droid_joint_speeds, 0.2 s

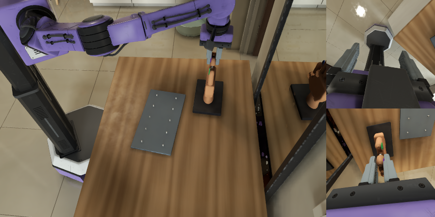R joints 128 54 46 59 78 111 85, 564 -512 1076, 0 0 -100, -83 55 0, 18. L joints 152 14 58 90 1 -104 88, 423 26 1209, 0 0 -100, 0 -100 0, 94. Torso joints 755. Base. Camera 179 -1066 1716, 19 56 -81, 91 -40 -6

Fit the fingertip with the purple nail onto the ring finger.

[-0.06, 0.02, 0.02, 0.02, 0.02, -0.08, 0.04, 1.00, 0.00, -0.01, 0.00, -0.01, 0.00, 0.00, 0.00, 0.00, 0.000, 0.000, 0.000, 0.00]
